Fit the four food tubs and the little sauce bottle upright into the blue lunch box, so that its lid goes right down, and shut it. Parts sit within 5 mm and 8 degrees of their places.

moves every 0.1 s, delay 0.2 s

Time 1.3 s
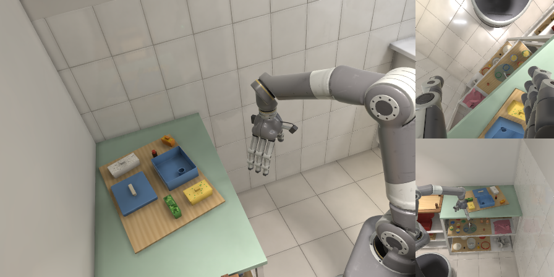C540 R528706461500600500441500419152t500408676i530590678m500590678r470590678e587607388

hold
Ri500503499r500503499
Ri500513494r500513494
Ri500520490r500520490
Ri500528482r500528482
Ri500522485r500522485
Ri500515489r500515489
Ri500508494r500508494
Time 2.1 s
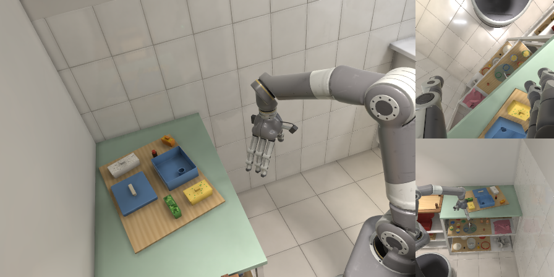C540 R528706461500600500441500419152t500408676i530609669m500590678r470609669e587607388

hold
Rt500501500m500499500
R501500494t500509500m500491500
R501501485t500512500m500488500
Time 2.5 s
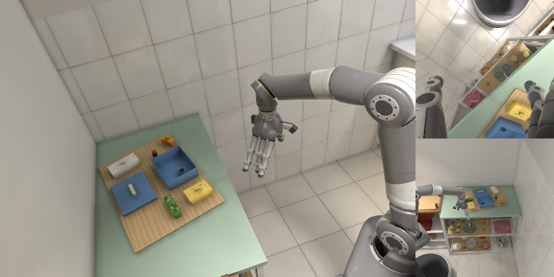C540 R528706461500600500441500419152t500407676i530624658m500590678r470624658e587607388

R502502471500501500500t500511500m500489500
R504503458t500509499m500490499
R505504451500501500500t500508499m500489499
R504506449500502500500t500507500m500489500
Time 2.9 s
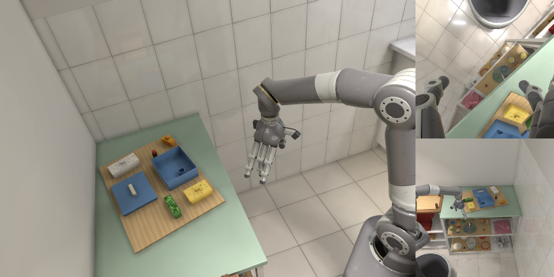C540 R529707452500600500441500420135t500419676i530623658m500577679r470623658e590605384

R503506458t500507500m500488500
R502504471t500507500m500488500
R502503484t500508500m500488500
R501502494t500508500m500488500
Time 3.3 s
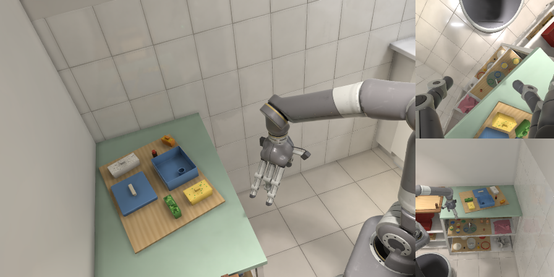C540 R532709432500600501439501421113t500427676i530623658m500564678r470623658e599603371

Rt500508500m500488500
Rt500509500m500488500
Rt500509500m500488500
Rt500510500m500488500
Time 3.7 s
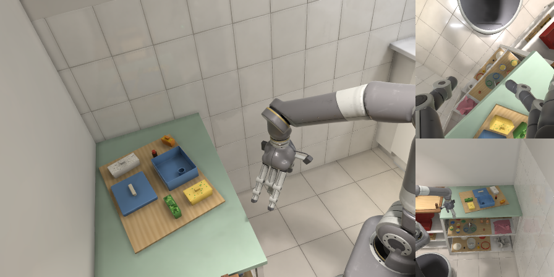C540 R532710429500600500439500421091t500436676i530623658m500549678r470623658e601603369

Rt500510500m500488500
Rt500510500m500488500 B501500495
Rt500511500m500488500 B504500487
Rt500511500m500495500 B507500479
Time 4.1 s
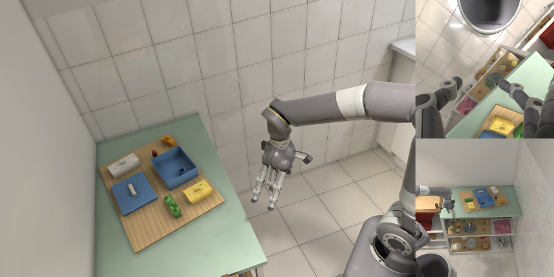C540 R532710430500600500439500421066t500446676i530623658m500536678r470623658e601603369

Rt500512500m500495500 B509500471
R500500500500501500500t500512500m500498500 B511500463
Rt500513500 B513499456
R500500501t500509500 B515499449
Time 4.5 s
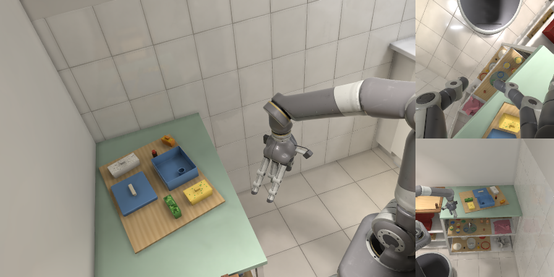C540 R535710438500600500433500425046t500458676i530623658m500527678r470623658e599603372

Rt500506498i500499500m500490497r500499500 B517499444
Rt500505499i500501499m500499500r500501499 B519499438
R501500501t500506498i500501499m500494498r500501499 B520499432
Rt500511497i500499500m500489496r500499500 B521498428
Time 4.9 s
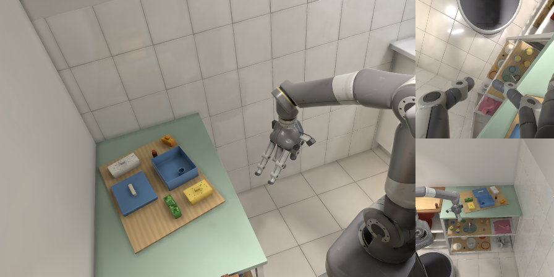C540 R544709454500600500422500438030t500469676i530621660m500522677r470621660e597603378

Rt500501500i500504497m500501500r500504497 B522498425
Rt500499501i500505496m500507502r500505496 B523498425
Ri500503497r500503497 B524498423
Ri500504496r500504496 B524498421
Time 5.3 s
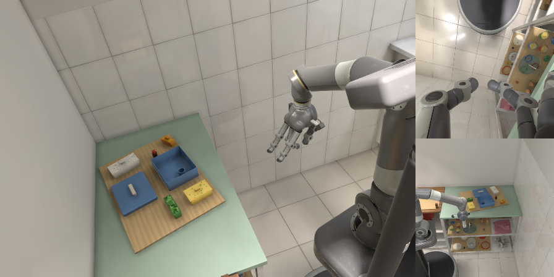C540 R561709475500600500410500457019t500475674i530619662m500517675r470619662e595603389

B524498420
B524498421
B523498423
B522498426
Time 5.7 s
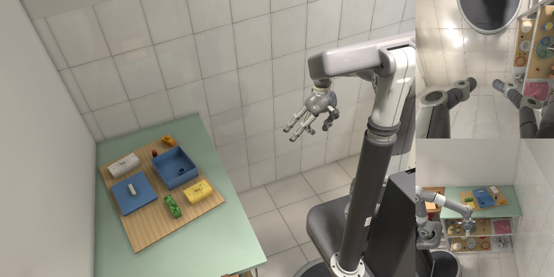C540 R584709493500600500402500481030t500472675i530624657m500525678r470624657e595603400

B521498429
B520498434
B519498438
B517499444
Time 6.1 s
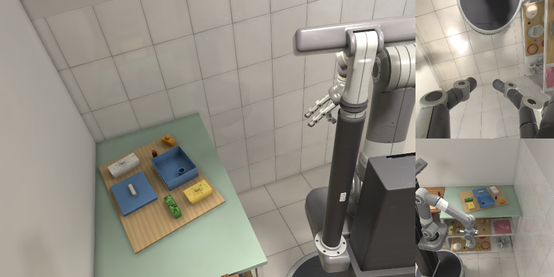C540 R608709503500600500400500504030t500472675i530625657m500525678r470625657e598603411

B515499450
B513499456
R499500500 B511499462
B509499471
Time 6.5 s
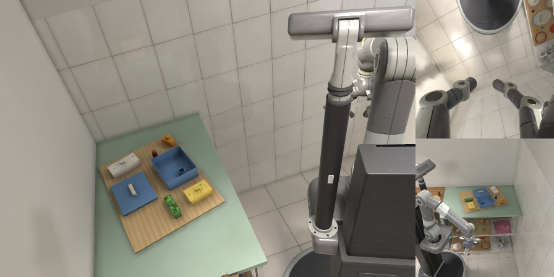C540 R627709507500600500402500521030t500472675i530625657m500525678r470625657e602603419

B506499478
B503499487
R499499500 B502499494
B503499502
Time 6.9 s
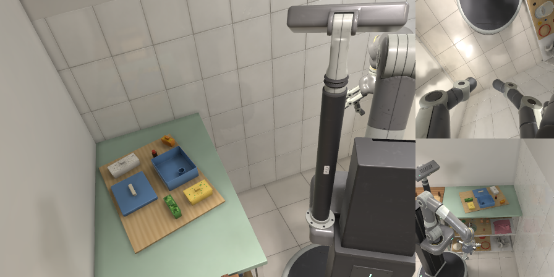C540 R636710508500600500404500529030t500472675i530625657m500525678r470625657e604603422

B507499511
B513500521
B520500531
R499501501 B525500539
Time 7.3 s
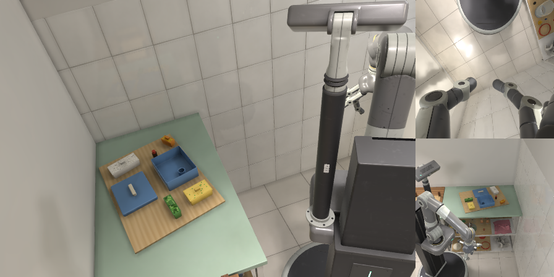C540 R635709511500600500404500528030t500472675i530625657m500525678r470625657e605603424

R499501501500499500500 B529501548
R499500500 B534501557
B539502563
B543503570
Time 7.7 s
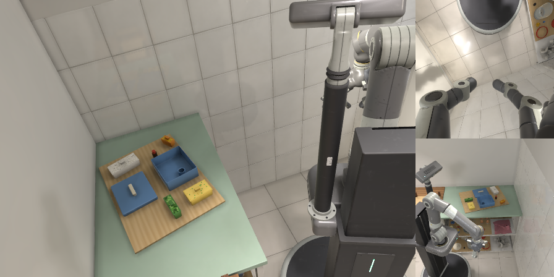C540 R625710526500600500401500516030t500472675i530625657m500525678r470625657e605603435

B546503573
B548504576
B551505580
B554505581
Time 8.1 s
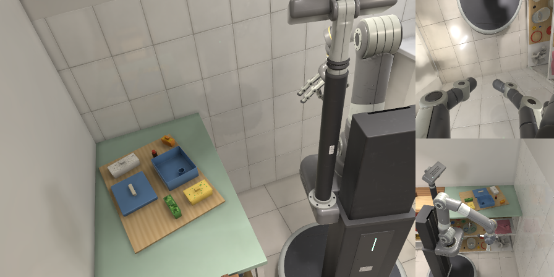C540 R604709548500600500400500496030t500472675i530625657m500525678r470625657e602603453

R499500501 B555505581
B555505582
B555505581
B555505580
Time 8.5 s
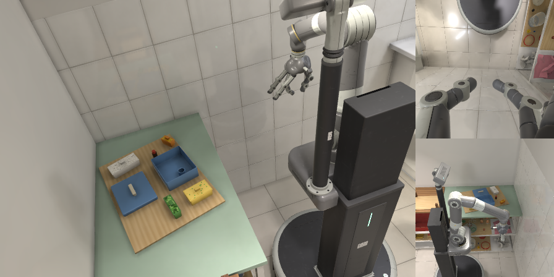C540 R571710568500600500404500471030t500472675i530625657m500525678r470625657e594603476

B553505577
B552505574
B549505569
B546504565
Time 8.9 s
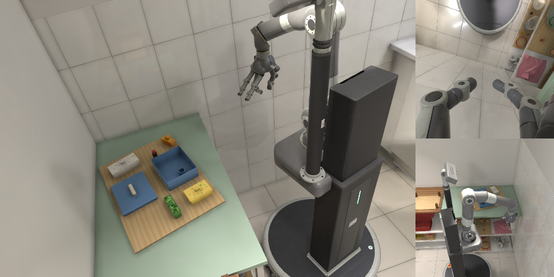C540 R535710579500600500415500448030t500472675i530625657m500525678r470625657e580603496

B543504560
B540503555
B535503548
R501500500 B530503542
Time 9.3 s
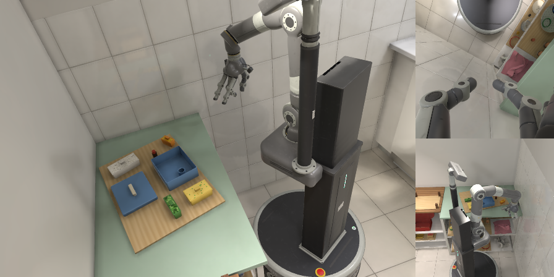C540 R503709582500600500427500431030t500472675i530625657m500525678r470625657e564603510

B526502535
B521502526
B515502519
R501499500 B509501512
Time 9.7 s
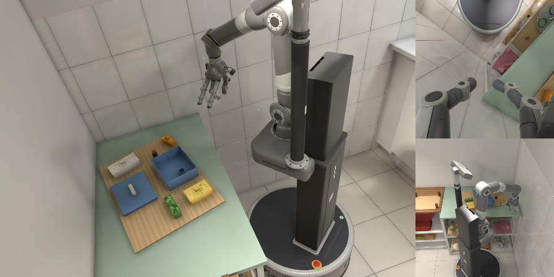C540 R483710581500600500437500422030t500472675i530625657m500525678r470625657e551603518

R502499500
hold
R501500500
hold
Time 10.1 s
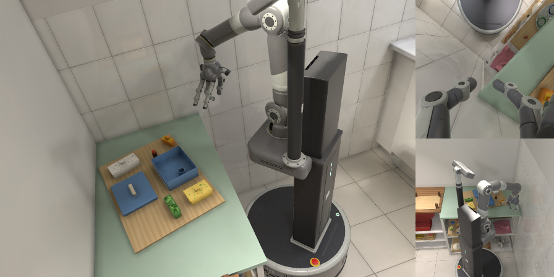C540 R479709581500600500439500421030t500472675i530625657m500525678r470625657e547603520

hold
hold
hold
hold
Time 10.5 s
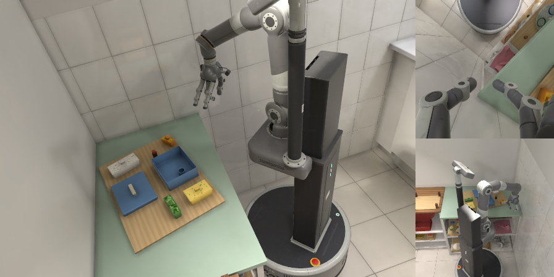C540 R479710580500600500439500421030t500472675i530625657m500525678r470625657e547603520

hold
R493501495
R483502490
R471504483
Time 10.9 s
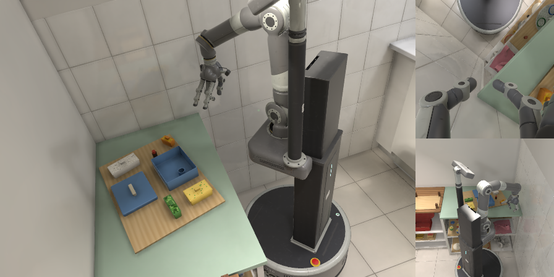C540 R478710580500600500439500421030t500472675i530625657m500525678r470625657e547603520

R462506478
R455507473500499500500
R451507470
R449508470
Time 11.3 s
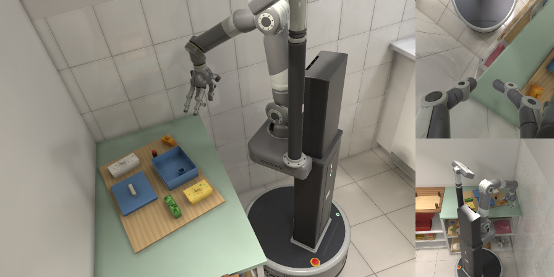C540 R464712571500600500439500420030t500472675i530625657m500525678r470625657e543603523

R449509470
R449510470500499501500
R449510470
R450511470
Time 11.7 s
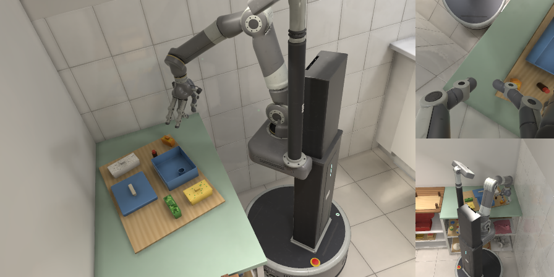C540 R442715556501600500440501420030t500472675i530625657m500525678r470625657e530606529

R450513470499499501500
R450514471
R450514471
R454514473
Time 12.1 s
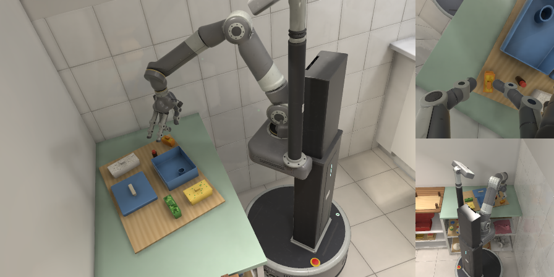C540 R420721542501600500441501419030t500472675i530625657m500525678r470625657e513612533

R460514477
R470511484500499501500
R481508490
R491503495
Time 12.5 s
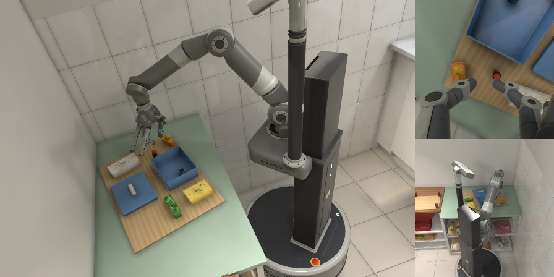C540 R402727529502600500441501419030t500472675i530625657m500525678r470625657e495622533

hold
R500499501
R500500501500500501500
hold
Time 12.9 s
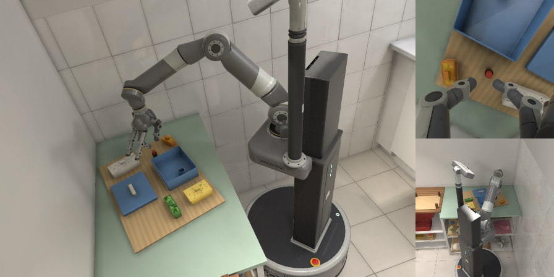C540 R398728527501600500442500419030t500472675i530625657m500525678r470625657e490625532

hold
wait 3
R500500501
hold
hold
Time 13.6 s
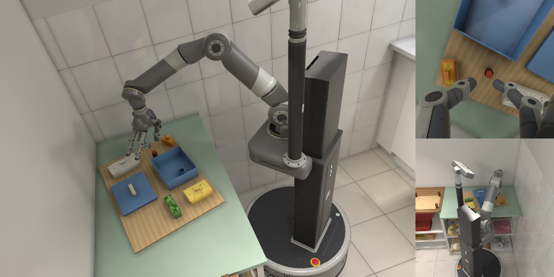C540 R398728527500600500442500419030t500472675i530625657m500525678r470625657e491625532

hold
R499501499
R497504498
R496508497
R497512497
R498515497
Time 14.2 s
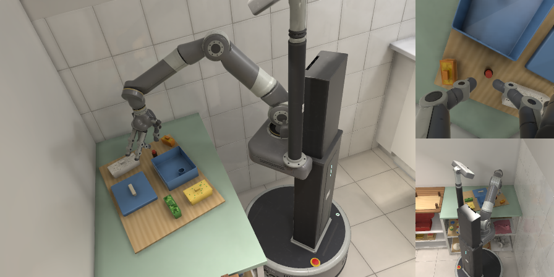C540 R397729527500600500442500419030t500472675i530625657m500525678r470625657e490626532

R497518497
R498517498
R500515500
R500510501
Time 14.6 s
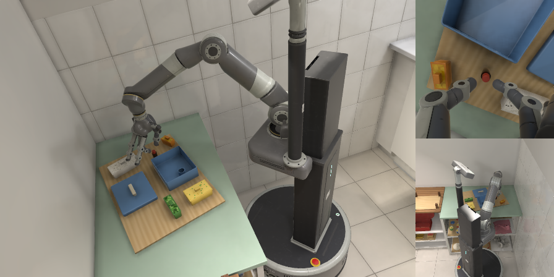C540 R396736526500600500442500419030t500472675i530625657m500525678r470625657e487628532

R500505501
R500502500
hold
hold
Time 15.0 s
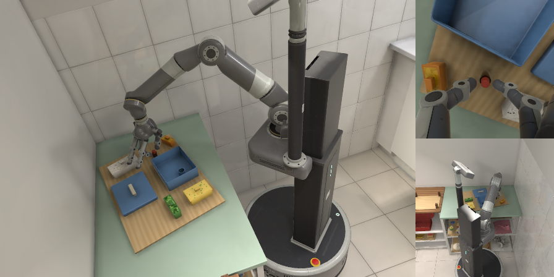C540 R396741526500600500442500419030t500472675i530625657m500525678r470625657e485630533

Rt500504500m500496500
hold
Rm500496500
Rt500504500m500495500
Rt500504500
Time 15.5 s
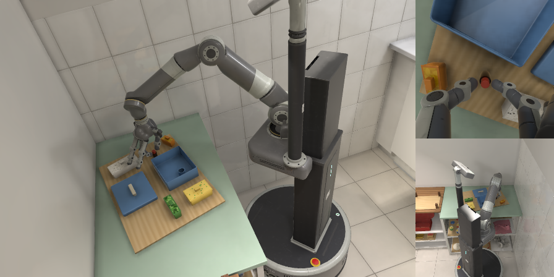C540 R396741526500600500442500419024t500475675i530625657m500522678r470625657e485630533

Rt500504500m500496500
Rt500504500m500495500
Rt500504500
Rt500499500m500499500
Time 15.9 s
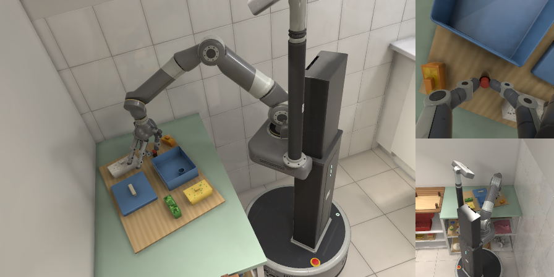C540 R396741526500600500442500419016t500479675i530625657m500518678r470625657e485630533

Rt500502499i500498502m500494497r500498502
Rt500506497i500493506m500489495r500493506
Rt500509497m500486494
R500496500i500492506r500492506
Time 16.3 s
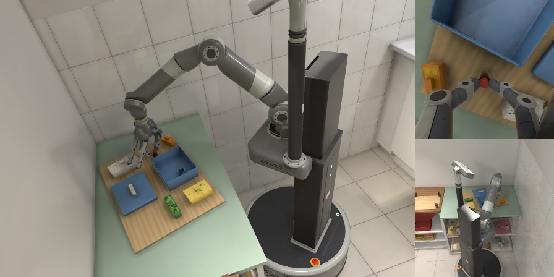C540 R396741526500600500442500419014t500480676i530624657m500516678r470624657e485630533

R500488500i500492506r500492506
R501479499500499500500t500508497i500492506r500492506
R502472498500498500500i500492505r500492505
R507471493500495500500i500492505r500492505
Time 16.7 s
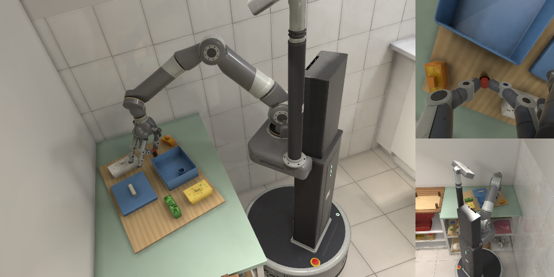C540 R396737526500600500442500419011t500481675i530614665m500515677r470614665e486629533

R515476485500489500500i500492505r500492505
R523483477500483499500i500492505r500492505
R529489471500479499500i500492505r500492505
R531495468500478500500i500493504r500493504
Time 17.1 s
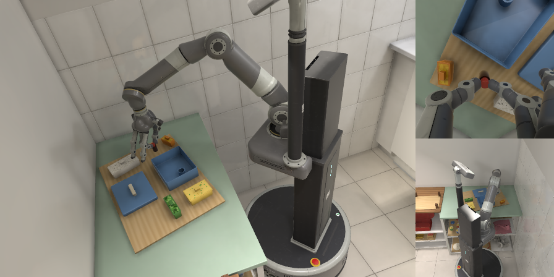C540 R401726521500600500453500412010t500482675i530605671m500515677r470605671e492623531

R532498468500477500500
R532500468500477499500
R531501468500477499500
R529501470500478499500
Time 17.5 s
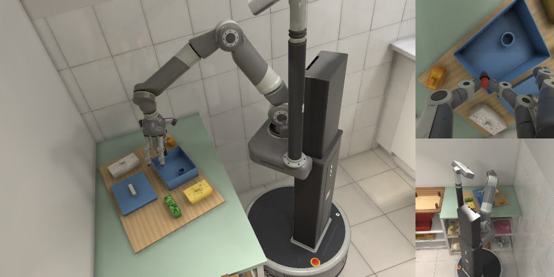C540 R416724507499600500486500401009t500482675i530598676m500515677r470598676e503616528

R527501473500481499500
R521501479499485500500
R514500485499489500500
R508500491500494499500
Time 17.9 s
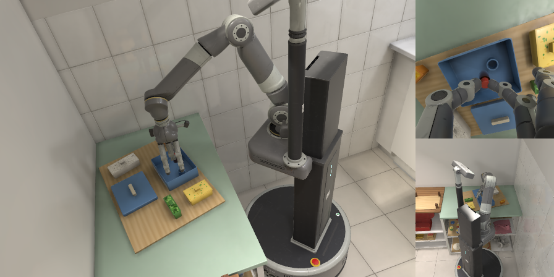C540 R429724495500600501518501402009t500482675i530597676m500514677r470597676e511611524

R503500497500498499500
hold
hold
hold
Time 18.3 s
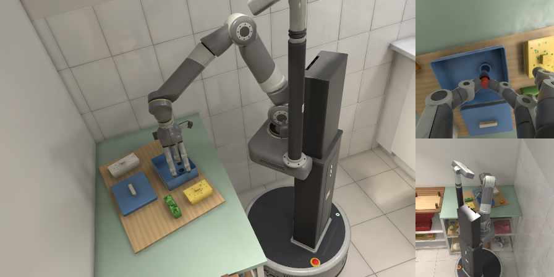C540 R432725492500600500526500403010t500482675i530597676m500515677r470597676e514610523

R501502499
R501505499
R500509499
R500513499
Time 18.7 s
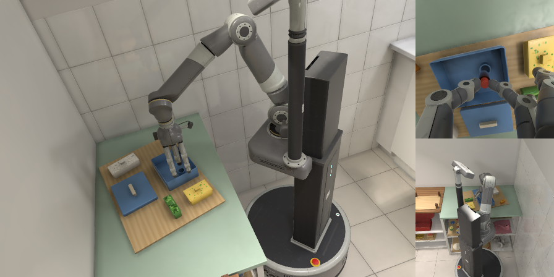C540 R432725492500600500526500403011t500481675i530597676m500516677r470597676e514610523

R500517500
R500519500
R500518500
R501516500
